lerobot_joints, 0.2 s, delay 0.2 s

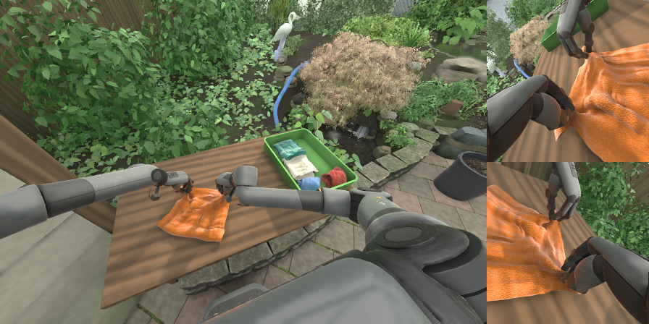R joints 26 47 -59 110 22 -51 42, 526 -82 49, 1 1 -100, 87 49 1, 1, tips 19 42 122, 25 60 124, 6 59 124, -13 54 121. L joints 72 49 -97 86 111 -24 -37, 594 86 49, 1 -2 -100, -34 94 -2, 0, tips 17 -48 120, 24 -55 124, 6 -59 124, -13 -53 121. Torso joints 706. Base. Camera 125 -26 680, 64 -23 -73, -33 -94 0
{"right_j1.pos": 25.9, "right_j2.pos": 46.7, "right_j3.pos": -58.7, "right_j4.pos": 109.7, "right_j5.pos": 21.9, "right_j6.pos": -51.2, "right_j7.pos": 41.6, "right_grip.pos": 1, "right_thumb_x.pos": 18.6, "right_thumb_y.pos": 42.1, "right_thumb_z.pos": 121.6, "right_index_x.pos": 24.7, "right_index_y.pos": 59.7, "right_index_z.pos": 124.3, "right_middle_x.pos": 5.6, "right_middle_y.pos": 59.4, "right_middle_z.pos": 124.1, "right_ring_x.pos": -13.2, "right_ring_y.pos": 54.2, "right_ring_z.pos": 120.9, "left_j1.pos": 72.2, "left_j2.pos": 48.9, "left_j3.pos": -96.8, "left_j4.pos": 86.3, "left_j5.pos": 111.2, "left_j6.pos": -24.3, "left_j7.pos": -36.7, "left_grip.pos": 0, "left_thumb_x.pos": 16.9, "left_thumb_y.pos": -47.9, "left_thumb_z.pos": 119.7, "left_index_x.pos": 24.3, "left_index_y.pos": -55.3, "left_index_z.pos": 123.7, "left_middle_x.pos": 5.6, "left_middle_y.pos": -59.4, "left_middle_z.pos": 124.3, "left_ring_x.pos": -13.1, "left_ring_y.pos": -53.5, "left_ring_z.pos": 121.0, "t1.pos": 706.0, "forward.pos": 0.0, "left.pos": 0.0, "turn_left.pos": 0.0}

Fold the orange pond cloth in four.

{"right_j1.pos": 29.3, "right_j2.pos": 50.0, "right_j3.pos": -57.8, "right_j4.pos": 112.6, "right_j5.pos": 29.5, "right_j6.pos": -52.3, "right_j7.pos": 37.2, "right_grip.pos": 0, "right_thumb_x.pos": 19.8, "right_thumb_y.pos": 60.9, "right_thumb_z.pos": 113.3, "right_index_x.pos": 23.6, "right_index_y.pos": 46.4, "right_index_z.pos": 119.0, "right_middle_x.pos": 5.6, "right_middle_y.pos": 52.7, "right_middle_z.pos": 121.2, "right_ring_x.pos": -13.3, "right_ring_y.pos": 54.5, "right_ring_z.pos": 120.9, "left_j1.pos": 83.2, "left_j2.pos": 52.3, "left_j3.pos": -109.5, "left_j4.pos": 95.7, "left_j5.pos": 103.9, "left_j6.pos": -15.6, "left_j7.pos": -16.8, "left_grip.pos": 0, "left_thumb_x.pos": 19.4, "left_thumb_y.pos": -60.8, "left_thumb_z.pos": 113.7, "left_index_x.pos": 23.3, "left_index_y.pos": -45.0, "left_index_z.pos": 119.3, "left_middle_x.pos": 5.6, "left_middle_y.pos": -52.2, "left_middle_z.pos": 121.2, "left_ring_x.pos": -13.3, "left_ring_y.pos": -53.3, "left_ring_z.pos": 120.9, "t1.pos": 704.9, "forward.pos": 0.0, "left.pos": 0.0, "turn_left.pos": 0.0}
